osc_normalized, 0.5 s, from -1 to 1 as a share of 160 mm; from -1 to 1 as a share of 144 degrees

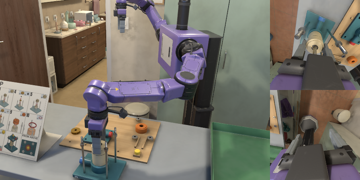R 360 -224 399, 0 0 -100, 0 -100 0, 94. L 538 563 123, 0 0 -100, -28 -96 0, 57. Base. Camera 552 1303 676, -17 -90 -41, -98 18 3

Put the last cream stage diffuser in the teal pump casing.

[0.000, 0.000, 0.000, 0.000, 0.000, 0.000, -1.00, -0.003, -0.001, -0.008, 0.000, 0.000, 0.000, -0.42, 0.000, 0.000, 0.000]
